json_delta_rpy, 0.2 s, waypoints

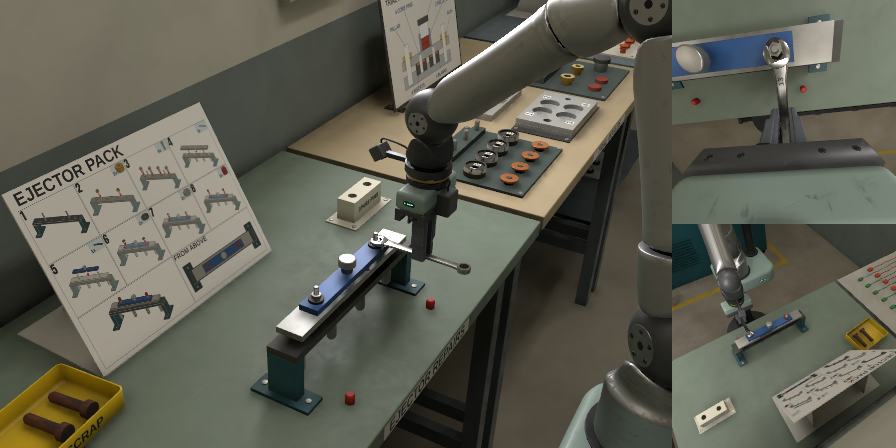R 433 -132 138, 0 0 -100, -3 -100 0, 13. Camera 11 841 795, 44 -74 -50, -86 -52 1

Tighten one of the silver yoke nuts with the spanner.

{"arm": {"position": {"x": 1.2, "y": 1.9, "z": 1.0}, "grip": 0.00}}
